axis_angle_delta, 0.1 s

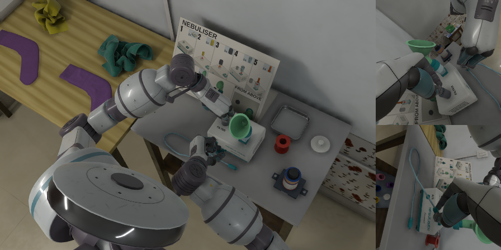R 496 171 896, 67 -24 -70, 37 93 3, 1, tips 21 43 152, 24 73 154, 9 56 81. L 588 246 937, 21 -5 -98, -21 97 -9, 0, tips 21 -50 152, 26 -67 155, 9 -54 85. Base. Camera 102 -289 2220, 26 41 -88, 74 -66 -9

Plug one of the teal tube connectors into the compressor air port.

right position: 1.0 2.3 0.5; rotation: -0.01 0.08 1.00 9.6; gripper: 0.0; thumb: 0.1 0.6 -0.1; index: 0.1 -0.4 -0.1; middle: 0.0 0.0 -0.2
left position: 0.0 0.0 0.0; rotation: -0.57 0.58 0.59 0.2; thumb: 0.0 -0.3 0.0; index: 0.0 0.3 -0.1; middle: 0.0 0.0 0.0
base: 0.0 0.0 0.0
